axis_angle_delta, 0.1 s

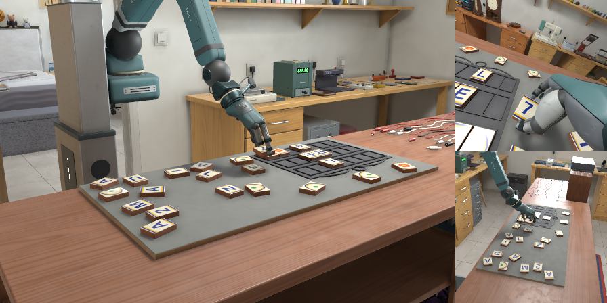R 196 -554 70, 35 -9 -93, -25 -97 0, 33, tips 15 13 124, 15 78 125, 6 45 63. Base. Camera -551 -1449 384, 56 79 -27, 82 -58 -1

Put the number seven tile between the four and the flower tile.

position: 6.7 2.2 -0.2; rotation: -0.01 -0.17 0.99 6.1; gripper: 1.8; thumb: 0.1 2.1 -0.3; index: 0.2 -2.1 -0.4; middle: 0.0 0.0 0.1
base: 0.0 0.0 0.0
